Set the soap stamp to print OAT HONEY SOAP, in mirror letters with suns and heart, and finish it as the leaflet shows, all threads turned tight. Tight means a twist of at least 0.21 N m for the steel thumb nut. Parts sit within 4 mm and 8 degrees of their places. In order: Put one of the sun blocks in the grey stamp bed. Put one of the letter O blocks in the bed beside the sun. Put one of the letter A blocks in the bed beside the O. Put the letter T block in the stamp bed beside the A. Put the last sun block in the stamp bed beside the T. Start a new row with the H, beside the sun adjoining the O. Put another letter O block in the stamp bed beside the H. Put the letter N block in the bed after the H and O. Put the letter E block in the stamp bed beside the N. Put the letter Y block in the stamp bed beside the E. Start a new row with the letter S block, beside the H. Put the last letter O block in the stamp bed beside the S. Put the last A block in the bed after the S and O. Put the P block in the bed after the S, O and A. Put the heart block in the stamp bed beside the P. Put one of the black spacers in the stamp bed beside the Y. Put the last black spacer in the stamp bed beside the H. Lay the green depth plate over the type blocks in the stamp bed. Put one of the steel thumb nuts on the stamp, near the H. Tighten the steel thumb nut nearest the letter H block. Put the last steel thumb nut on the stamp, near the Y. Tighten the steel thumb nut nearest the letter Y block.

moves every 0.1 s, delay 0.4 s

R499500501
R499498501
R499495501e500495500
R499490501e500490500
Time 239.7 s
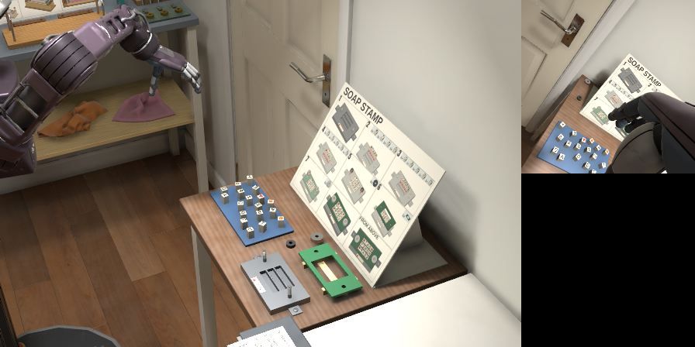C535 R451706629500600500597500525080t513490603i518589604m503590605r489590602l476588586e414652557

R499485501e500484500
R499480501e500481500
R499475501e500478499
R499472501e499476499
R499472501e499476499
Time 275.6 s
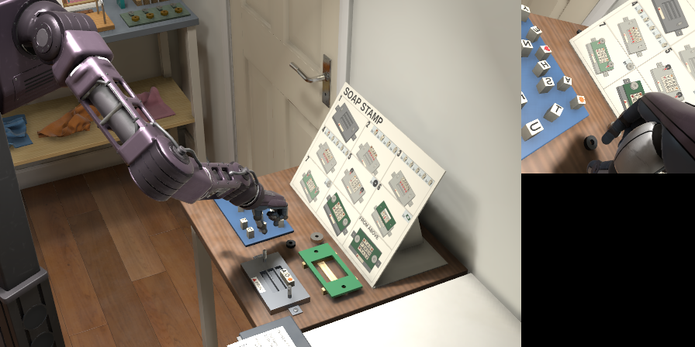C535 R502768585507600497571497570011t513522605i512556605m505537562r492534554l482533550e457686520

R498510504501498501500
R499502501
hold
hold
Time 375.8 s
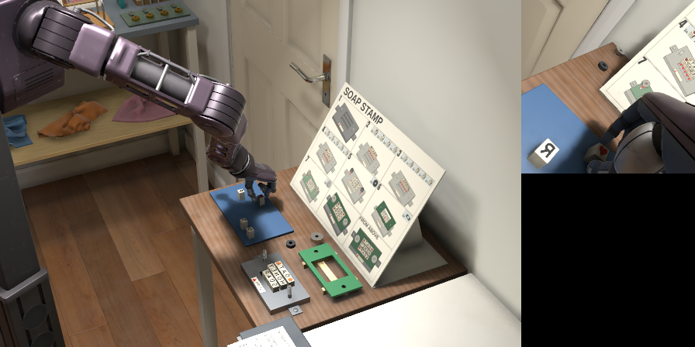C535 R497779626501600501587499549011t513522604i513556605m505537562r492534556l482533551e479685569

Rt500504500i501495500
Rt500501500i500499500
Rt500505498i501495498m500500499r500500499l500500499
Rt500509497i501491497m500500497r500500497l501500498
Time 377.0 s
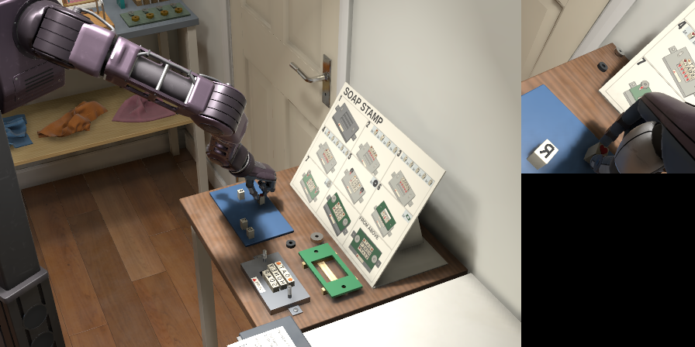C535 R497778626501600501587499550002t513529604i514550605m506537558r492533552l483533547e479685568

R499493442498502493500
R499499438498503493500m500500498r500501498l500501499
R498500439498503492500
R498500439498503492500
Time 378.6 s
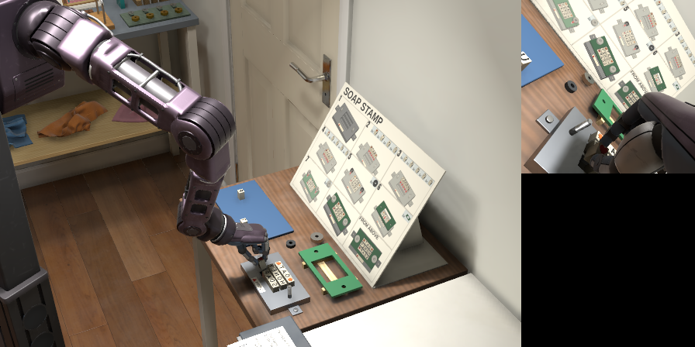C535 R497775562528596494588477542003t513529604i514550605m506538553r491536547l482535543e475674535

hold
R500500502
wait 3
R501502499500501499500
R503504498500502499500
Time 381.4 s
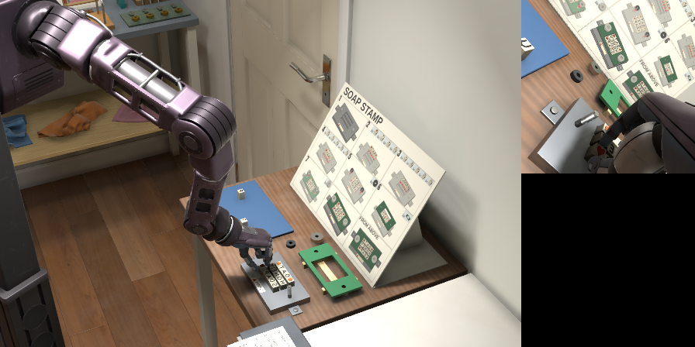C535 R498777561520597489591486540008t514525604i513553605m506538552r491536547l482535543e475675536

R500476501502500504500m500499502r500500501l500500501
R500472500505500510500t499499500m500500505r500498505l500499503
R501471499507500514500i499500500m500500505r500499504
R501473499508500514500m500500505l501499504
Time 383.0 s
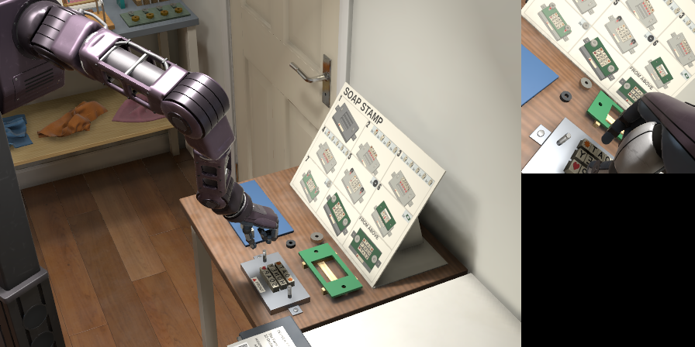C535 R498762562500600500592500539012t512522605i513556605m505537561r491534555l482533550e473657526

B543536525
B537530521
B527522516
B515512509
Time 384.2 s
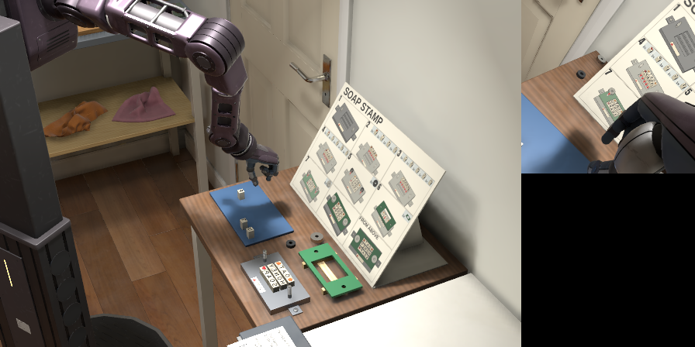C535 R499762618500600500586500550012t512522605i513556605m505537562r491534555l482533550e479657580

hold
hold
hold
hold
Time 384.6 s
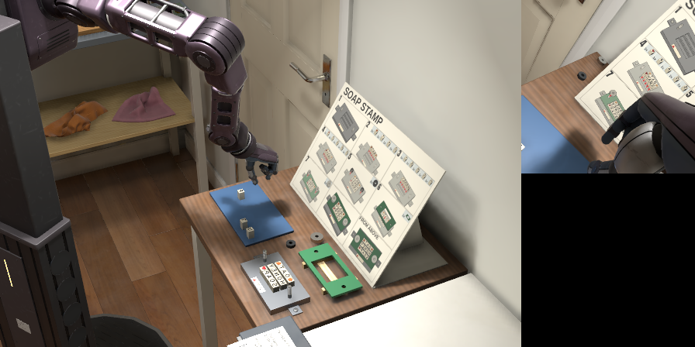C535 R498762619500600500586500550012t512522605i513556605m505537562r491534555l482533550e479657580

hold
Re499501497
hold
Re498502494
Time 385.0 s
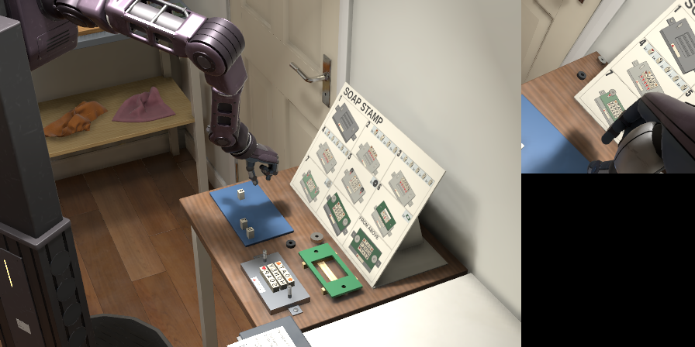C535 R498762619500600500586500550012t512522605i513556605m505537562r491534555l482533550e479657580

R499498501e497502493
Re496503491
Re496503491
R500499501e495504491
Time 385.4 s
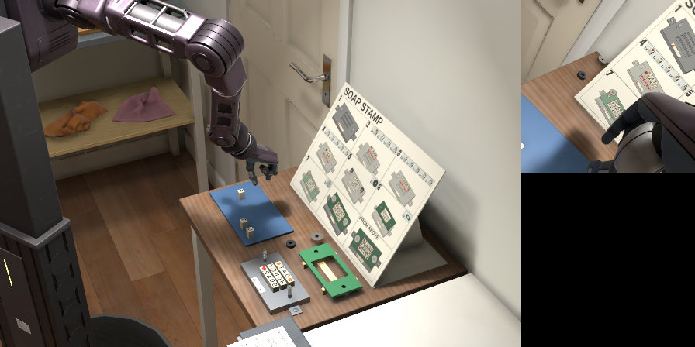C535 R498762619500600500586500550012t512522605i513556605m505537562r491534555l482533550e478657579

Re494505490
Re493505489
Re493505490
R499499501e493505491
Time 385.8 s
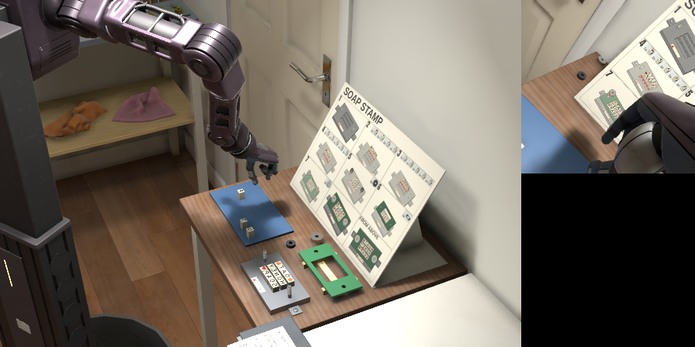C535 R498761619500600500586500550012t512522605i513556605m505537562r491534555l482533550e477658576

Re493505491
Re492506491
Re491507490
Re491507491
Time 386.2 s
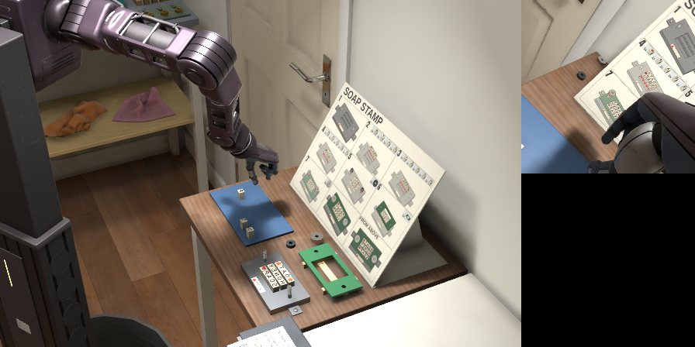C535 R499761619500600500586500550012t512522605i513556605m505537562r491534555l482533550e475660572

Re491507492
Re492506494
Re492506495
Re492506495
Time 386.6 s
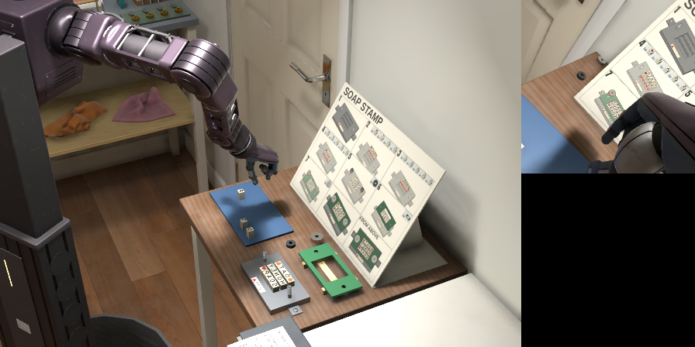C535 R498761619500600500586500550012t512522605i513556605m505537562r491534555l482533550e471663568

Re492505496
Re492505497
Re492504498
R500500501e492504499
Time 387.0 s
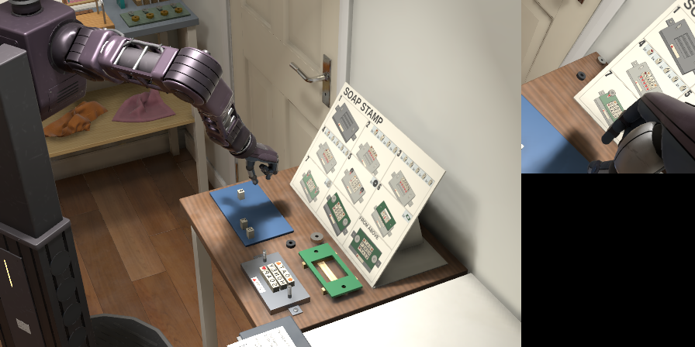C535 R498761619500600500586500550012t512522605i513556605m505537562r491534555l482533550e468665566

Re493503500
R499501501e494503500
Re496502500
Re497502500
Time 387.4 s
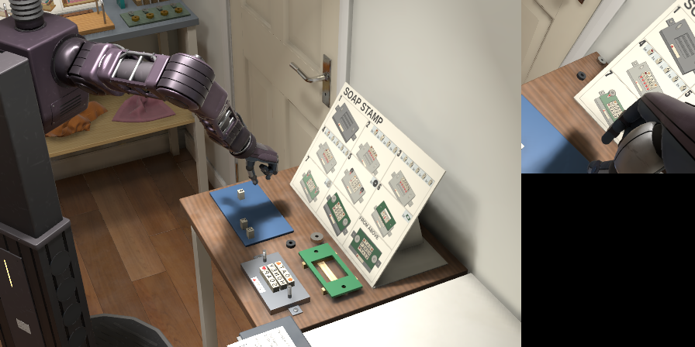C535 R498761619500600500586500550012t512522605i513556605m505537562r491534555l482533550e465667564

hold
Re499502500
hold
hold
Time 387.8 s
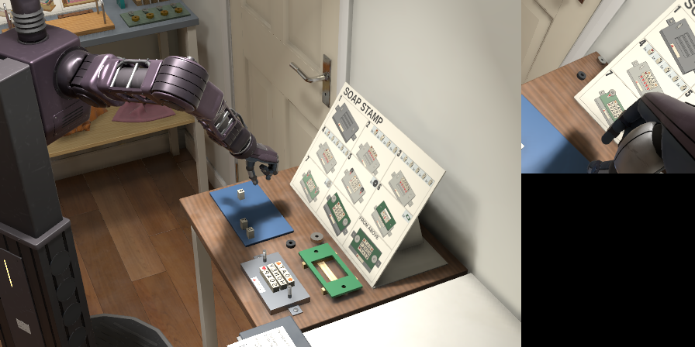C535 R498761619500600500586500550012t512522605i513556605m505537562r491534555l482533550e462668564

hold
R498501510498500499500t500496500i500504500
R497503522496499497500
R497506535493499495500i500503500
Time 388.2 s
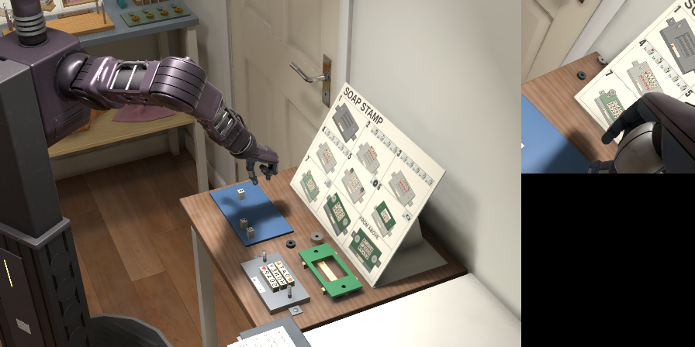C535 R498762619500600500586500550012t512522605i513556605m505537562r491534555l482533550e461668564

R499509543489498492500
R503513549485498490500
R506516550483498488500
R506513536487498491500
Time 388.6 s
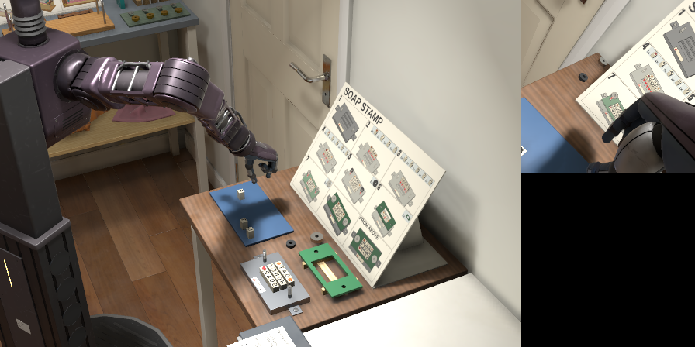C535 R498762623502600498586500551015t512520605i513559605m505537562r491534555l482533550e464670566

R504507521492499494500
R503503510495499497500
R503503508496500497500
R503504509497500497500
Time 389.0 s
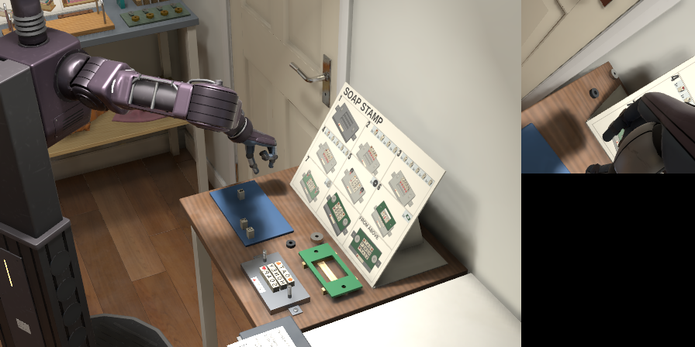C535 R499766637512598483585499553017t512518605i513560605m505537562r491534555l482533550e477691576

R503505510497500498500
R502505510497499498500e506504514
R503504509497499498500e507497515
R503503510497499498500e509491519
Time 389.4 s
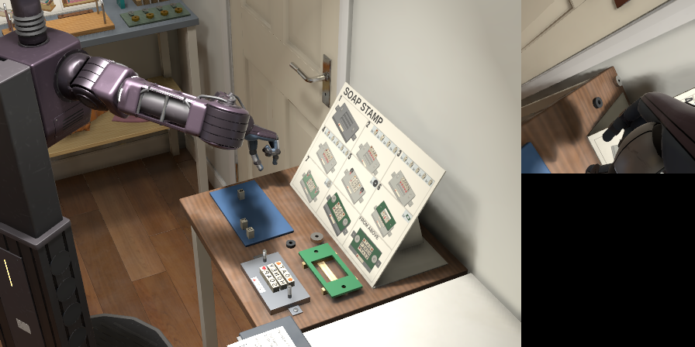C535 R502769646519594471584500554017t512518605i513560605m505537562r491534555l482533550e480702582

R503503510497499498500e509488521
R508505512495499497500e509490524
R518509519493499495500e510495535
R526514525493500495500
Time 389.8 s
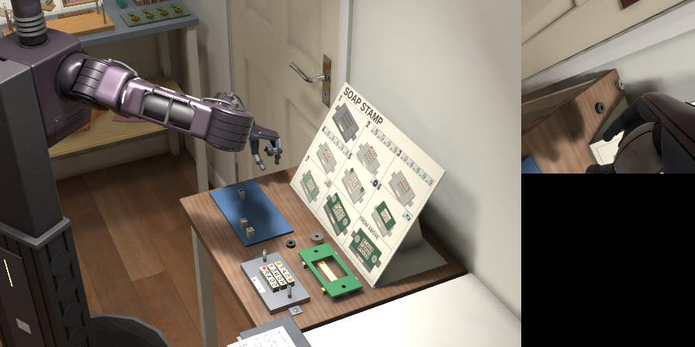C535 R504771649522592467584500555017t512518605i513560605m505537562r491534555l482533550e482705587

R530515526496500497500
R528514520
R526511513
R523508509
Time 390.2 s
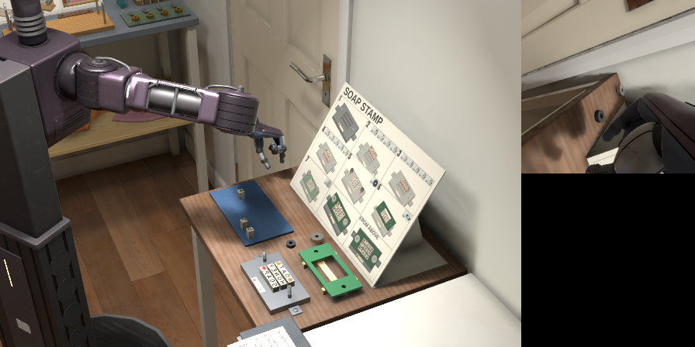C535 R508773654526589462583500556017t512518605i513560605m505537562r491534555l482533550e486702598

R518505506
R512504504
R506502502
hold
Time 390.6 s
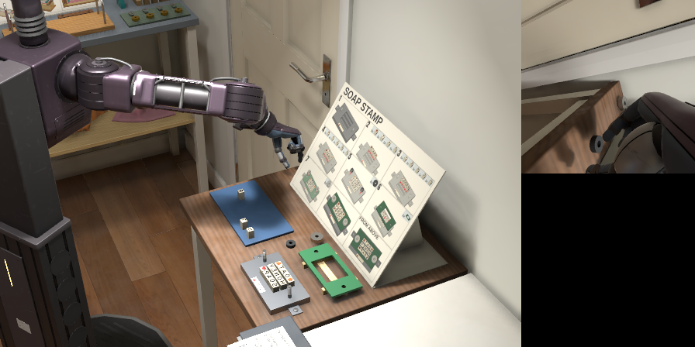C535 R519778661528586458583501556017t512518605i513560605m505537562r491534555l482533550e488704609

hold
hold
hold
hold
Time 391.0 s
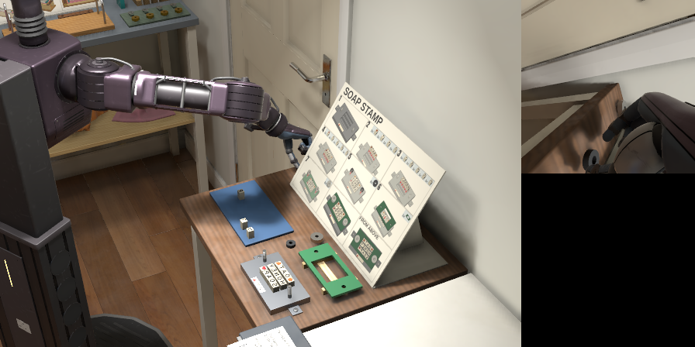C535 R526781664528587458583500556017t512518605i513560605m505537562r491534555l482533550e488705611

R498499499
hold
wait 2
R502505496
R505510492
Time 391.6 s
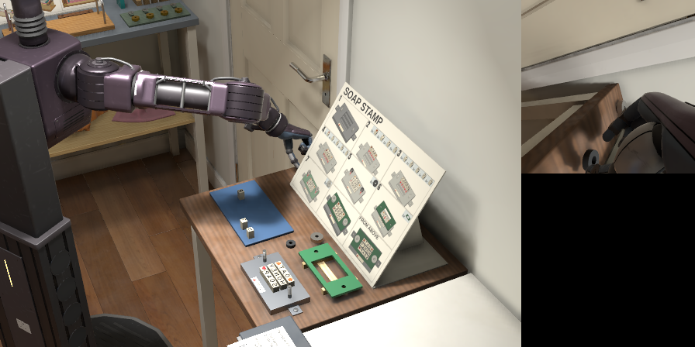C535 R526781663528587459583500556017t512518605i513560605m505537562r491534555l482533550e488705611

R505511492
R502507495
R500503498
hold
hold
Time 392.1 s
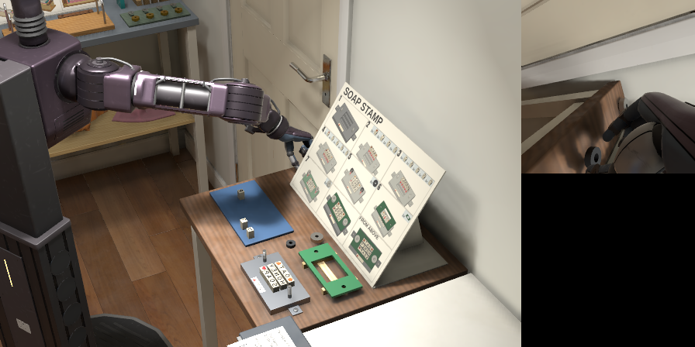C535 R527783662528587459583500556017t512518605i513560605m505537562r491534555l482533550e488706611

Rt501508500i500495500
hold
Ri500494500
Rt501507500i501494500
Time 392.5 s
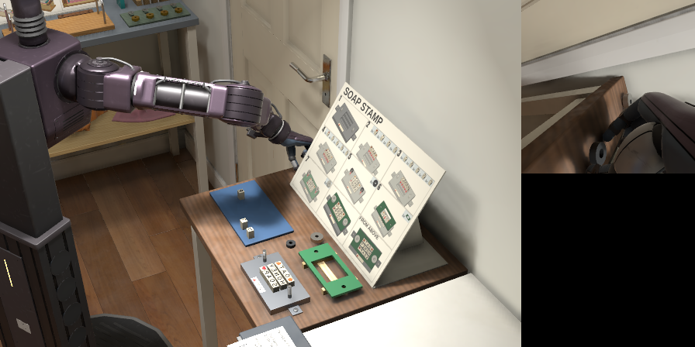C535 R528784661528587459583500556017t512519605i513560605m505537562r491534555l482533550e488707610

Rt501507500i501493500
Rt501504499i501495499
Rt501508497i501491497m500499499r500500499l500500499
Rt502512495i502486495m500500497r500500498l501500498
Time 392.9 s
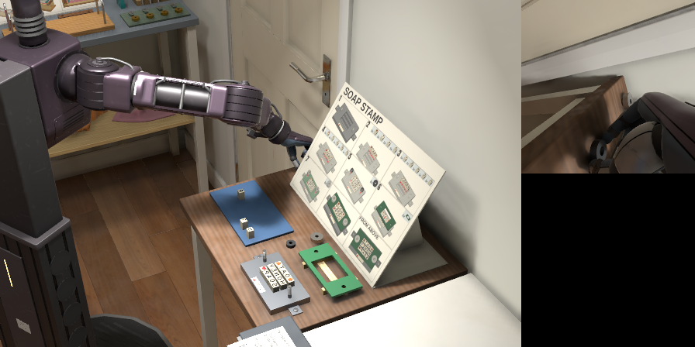C535 R528784661528587459583500556010t512524605i512557606m505537562r491534555l482533550e488707610

Rt502513495
Rt502514496i502487496m500500497r500500498l501500498
R498499500m500500497r500500498l501500498
R494494501r500500498
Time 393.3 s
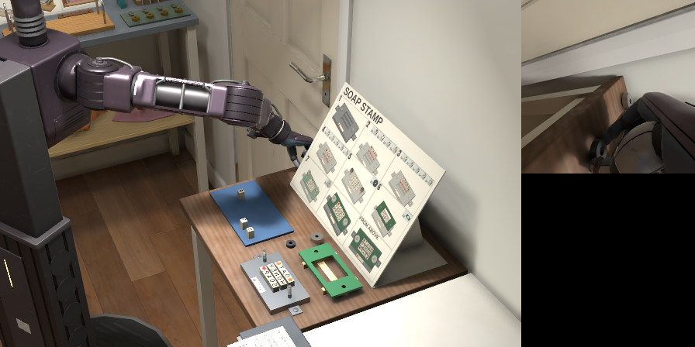C535 R528784661528587459583500556008t512526605i513556606m505537562r491534555l482533550e488707610

R487487501t501511497i502489497m500500497r500500498l500500498
R474483497t500508498i501492498r500500498l500500498
R462483491500499500500t500507498i501494498m500500498r500500498
R454488484500496500500t501508498i501492498r500501498l500501499
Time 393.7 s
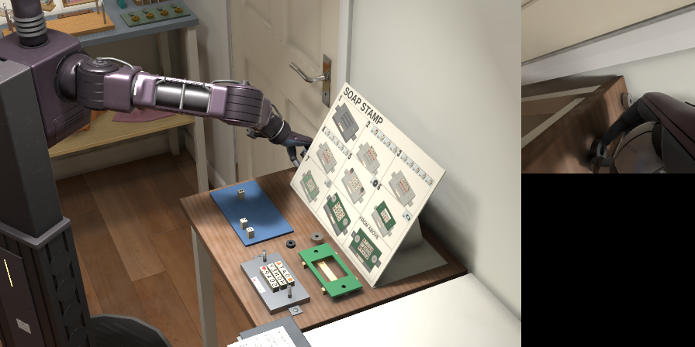C535 R527784661528587459583500556006t512526605i513554605m505537558r492534552l483533547e488707610

R451492479500492500500t501509498i502490498e496495475
R453497477499489500500t501510497i502489497m500500499
R458499478499488500500t501512497i502488497r500501499l500501499
R465504480499490500500t501513496i501487496m500501499e497496484
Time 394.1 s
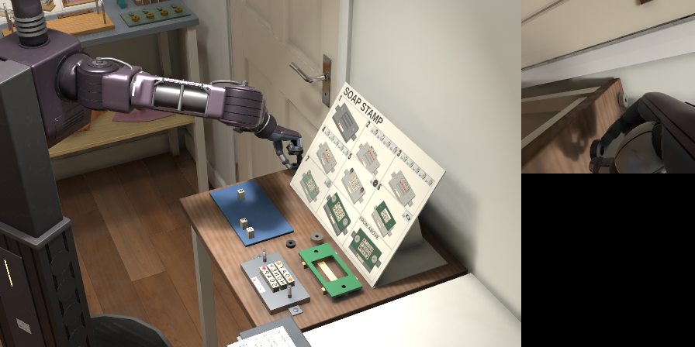C535 R517778659528587459582500557007t512526605i513555605m505537555r492534550l482533545e488705606

R472506484500493500500i501487496m500501499r500501498e501489498
R480509489500496500500t501511497i501488497l500501499e504488508
R487510493t501510497i502489497e505490514
R493508495t500506498i501493498e503495511
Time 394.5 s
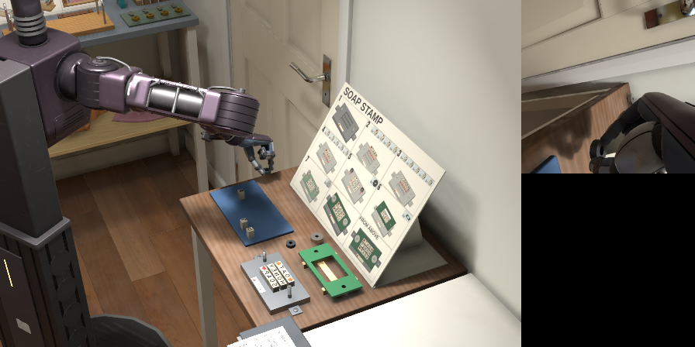C535 R499777651534586463573500568007t512526605i513555606m505537554r492535549l482534544e486704596

R497503498m500499501r500500501l500499501e502495506
Rm500499502r500499502
Rl501499502
hold
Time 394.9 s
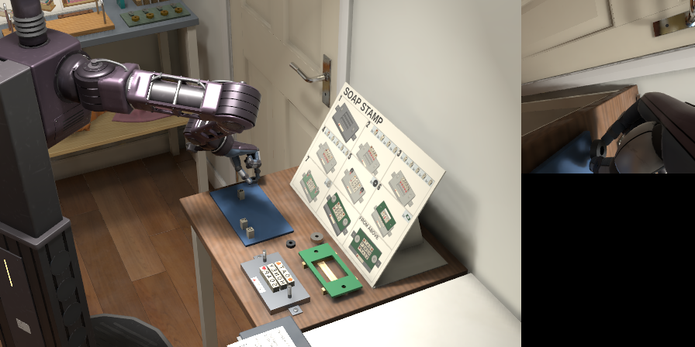C535 R492781646536587466569499572007t512526605i513555606m505538553r492536547l482535543e487700598

R499500501
R499502501
R499503500e499505497
R499503500e499505496
R499502500e499504497
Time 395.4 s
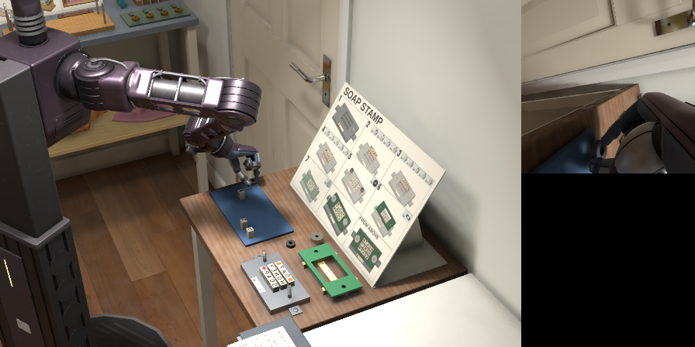C535 R492781646536586465570500572007t512526605i513555605m505537555r492535549l482534545e487699600

hold
hold
hold
hold
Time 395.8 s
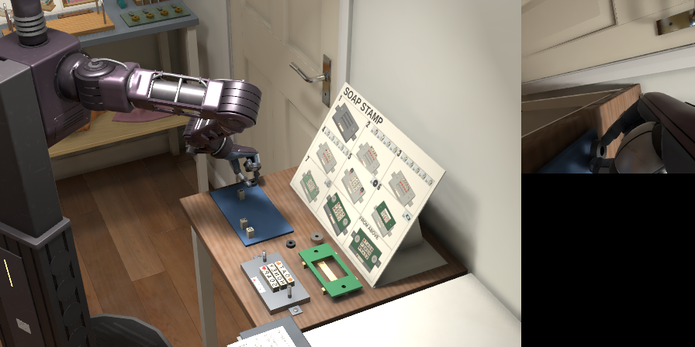C535 R492782646536586465570500572007t512526605i513555605m505537555r492535549l482534545e487700600

R499500500t501506499i501494499m500500501r500500501
Rt500502500i500498500r500500501
Rt500499500i500501500m500500499r500500499
Rt500497500i500503500m500500499r500500499
Rt500495500i500504500
Rt501490500i500507500m500500502r500500502l500500501
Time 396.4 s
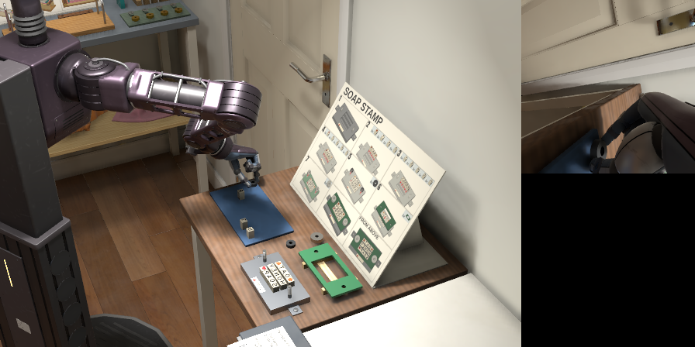C535 R492782646536586465570500572007t512526605i513555606m505537555r492535550l482534545e487701600

Rt501490500i500504500m500500505
Rt502491499m500499506r500498503
Rm500500505r500498503l500500501
Rm500500503l500500501
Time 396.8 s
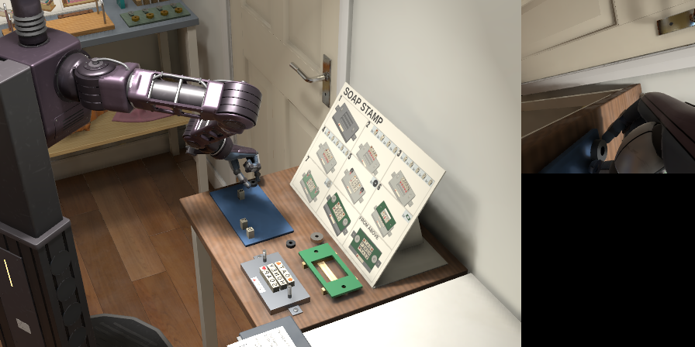C535 R492783646536586465570500572012t511523605i512559606m505537554r492535549l482534545e487701600

Rr500500502l500500501
Rt501500500m500500501l500500501
Rt501501501r500500501l500500501
R499497501t501502501r500500501l500500501
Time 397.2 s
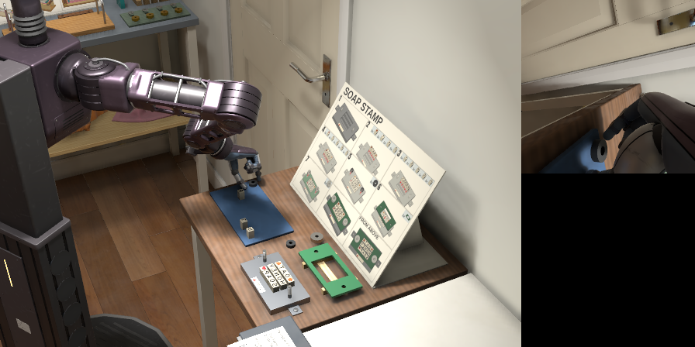C535 R492783646536586465570500572023t512513604i512562606m505536560r492533552l482534546e487701600

R499493501501500501500t501503501r500501501l500499503e500493495
R500490500505500505500e494496476
R500489499511501511500t500502500e486500454
R502488497517503517500t499501500e476504437
R503486496521504521500e471504435
R503486497520504520500e473500448
